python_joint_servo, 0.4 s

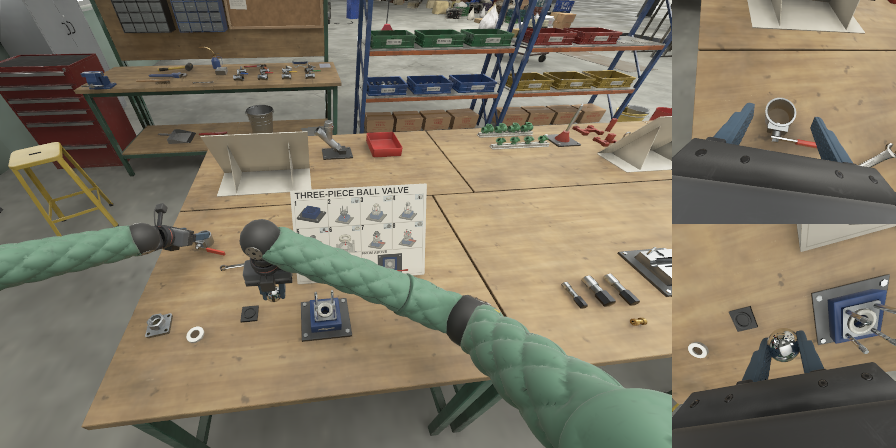R joints 45 10 -68 108 48 -110 -106, 576 168 117, 0 1 -100, 10 -99 -1, 35. L joints 67 68 -97 97 30 -18 -123, 842 490 82, 75 -20 -63, -26 -97 0, 80. Torso joints 848. Base. Head 0 42. Camera 148 7 764, 74 0 -68, 0 -100 0
right.servo_j([0.780, 0.174, -1.180, 1.880, 0.832, -1.923, -1.846])
right.gripper.move(0.035)
left.servo_j([1.178, 1.195, -1.702, 1.693, 0.518, -0.323, -2.152])
left.gripper.move(0.080)
torso.move(0.848)
base.move(0.000, 0.000, 0.000)
head.move(-0.001, 0.734)

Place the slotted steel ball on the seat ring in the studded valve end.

right.servo_j([0.976, 0.387, -1.334, 2.029, 1.058, -1.780, -1.737])
right.gripper.move(0.031)
left.servo_j([1.179, 1.197, -1.702, 1.693, 0.519, -0.321, -2.153])
head.move(-0.001, 0.732)
